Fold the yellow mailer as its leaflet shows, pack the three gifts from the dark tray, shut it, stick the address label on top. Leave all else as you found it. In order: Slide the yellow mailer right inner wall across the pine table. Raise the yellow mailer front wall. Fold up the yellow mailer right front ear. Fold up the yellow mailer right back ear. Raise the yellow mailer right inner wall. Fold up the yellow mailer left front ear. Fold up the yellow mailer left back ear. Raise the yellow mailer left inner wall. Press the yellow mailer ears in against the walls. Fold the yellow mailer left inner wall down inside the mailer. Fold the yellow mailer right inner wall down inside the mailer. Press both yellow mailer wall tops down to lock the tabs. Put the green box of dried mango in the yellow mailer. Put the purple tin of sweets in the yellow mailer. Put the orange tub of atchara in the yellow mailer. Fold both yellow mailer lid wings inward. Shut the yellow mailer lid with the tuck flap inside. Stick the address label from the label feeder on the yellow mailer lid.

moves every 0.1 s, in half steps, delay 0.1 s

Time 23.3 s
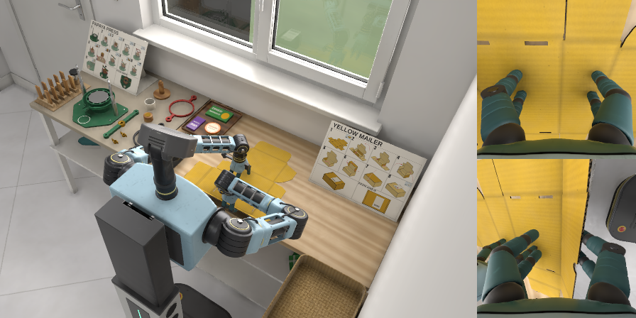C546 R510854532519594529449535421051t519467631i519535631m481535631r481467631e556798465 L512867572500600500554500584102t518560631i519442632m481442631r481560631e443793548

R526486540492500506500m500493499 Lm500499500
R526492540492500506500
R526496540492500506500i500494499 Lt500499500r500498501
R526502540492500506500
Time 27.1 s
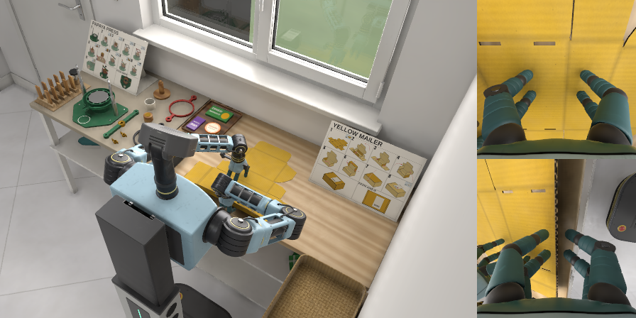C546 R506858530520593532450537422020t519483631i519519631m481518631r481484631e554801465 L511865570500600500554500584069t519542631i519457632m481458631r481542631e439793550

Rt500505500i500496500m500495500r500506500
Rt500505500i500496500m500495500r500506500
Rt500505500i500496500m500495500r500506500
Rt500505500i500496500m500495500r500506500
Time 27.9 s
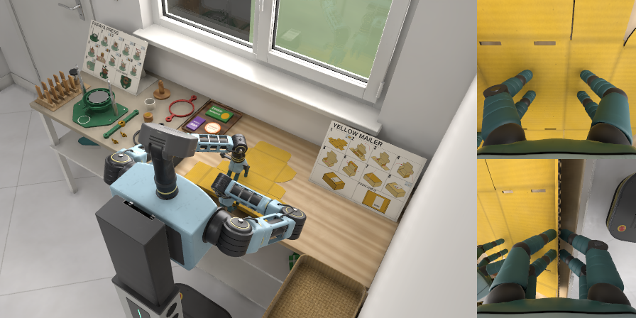C546 R506857530520593532450537422001t519494632i519511631m481510632r481493632e554801465 L511864570500600500554500584069t519542631i519457632m481457631r481543631e438793550

Rt500511494i500484492m500481490r500520489 L491500489
Rt500517489i500474484m500470482r500529481 L491498489
Rt500518489i500472483m500469480r500530480 L493498487
Ri500473483 L493498487
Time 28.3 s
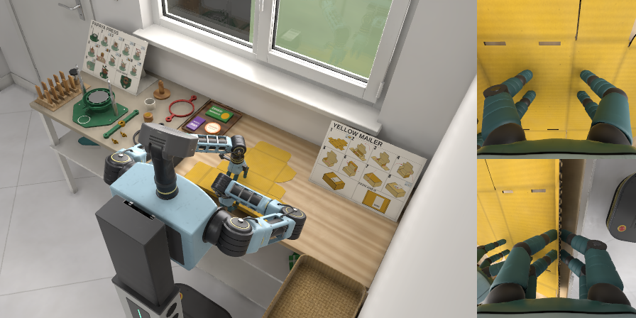C546 R506858530519593532450537422000t519496630i519509630m481509631r481496631e554801465 L510865568500600500554500584069t519542631i519457632m481457631r481543631e437793551

L493500487
L491500489
L491498489
L493498490
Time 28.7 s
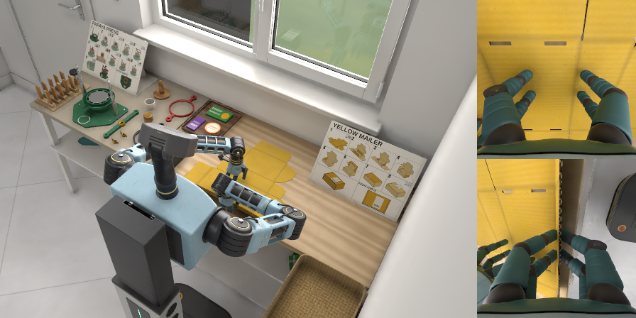C546 R506858530519593532450537422000t519496630i519509630m481509631r481496631e554801465 L509865566500600500554500584069t519542631i519457632m481457631r481543631e435793552

hold
hold
hold
R493498482 L484498473
R484498465 L470498448
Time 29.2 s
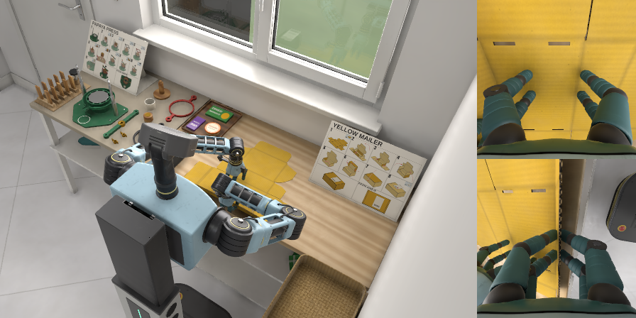C546 R506858530519593532450537422000t519496630i519509630m481509631r481496631e554801465 L508865566500600500554500584069t519542631i519457632m481457631r481543631e434794552

R479500451499502499500 L457500427
R474500446 L455500421
R476502448 L453502420
R476500448500502500500 L454500418499502501500
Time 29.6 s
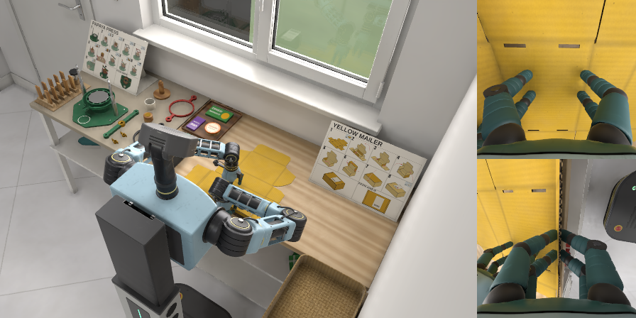C546 R502857523520593531450537422000t519496630i519509630m481509631r481496631e555803463 L502865555500600501554499584069t519542631i519457632m481457631r481543631e426795555

R476500448 L454500418
R477500449 L456502422
R483500463 L469506444
L483512469
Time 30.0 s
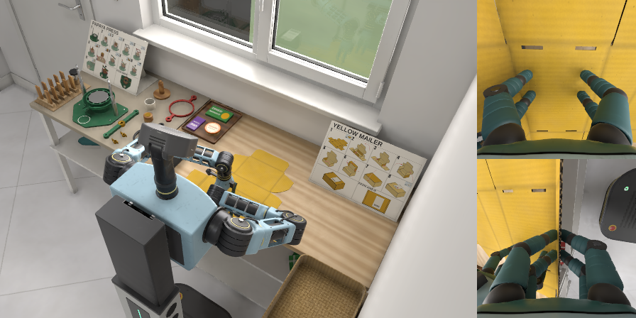C546 R499858515520593532449538422000t519496630i519509630m481509631r481496631e555804461 L496865543500600501555499583069t519542631i519457632m481457631r481543631e421796555

L494516489
L499518496
R499500499 L499514499
hold
